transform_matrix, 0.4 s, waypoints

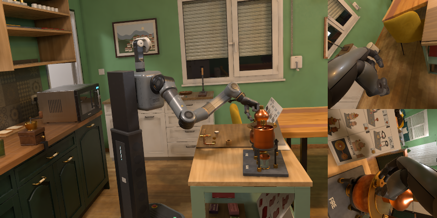R 380 -647 1008, -27 -43 -86, 85 -52 -1, 25, tips 17 27 124, 25 68 125, 6 68 124, -13 41 57. L 521 351 1056, 0 0 -100, -100 9 0, 17, tips 17 -23 108, 26 -69 109, 6 -44 75, -13 -40 67. Base. Camera -1164 -1654 1464, 63 75 -20, 75 -65 -8
right matrix: 0.441 0.855 -0.274 0.380 0.738 -0.519 -0.432 -0.647 -0.512 -0.012 -0.859 1.008; gripper: 0.025; thumb: 0.017 0.027 0.124; index: 0.025 0.068 0.125; middle: 0.006 0.068 0.124; ring: -0.013 0.041 0.057
left matrix: -0.087 -0.996 -0.003 0.521 -0.996 0.087 0.001 0.351 -0.001 0.003 -1.000 1.056; gripper: 0.017; thumb: 0.017 -0.023 0.108; index: 0.026 -0.069 0.109; middle: 0.006 -0.044 0.075; ring: -0.013 -0.040 0.067
base: 0.000 0.000 0.000

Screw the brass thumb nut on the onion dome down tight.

right matrix: -0.210 0.972 0.105 0.378 0.853 0.235 -0.467 -0.645 -0.478 -0.008 -0.878 1.008; gripper: 0.026; thumb: 0.016 0.026 0.123; middle: 0.006 0.068 0.125; ring: -0.013 0.040 0.062
left matrix: -0.089 -0.996 -0.002 0.521 -0.996 0.089 0.002 0.351 -0.002 0.002 -1.000 1.056; ring: -0.013 -0.040 0.066
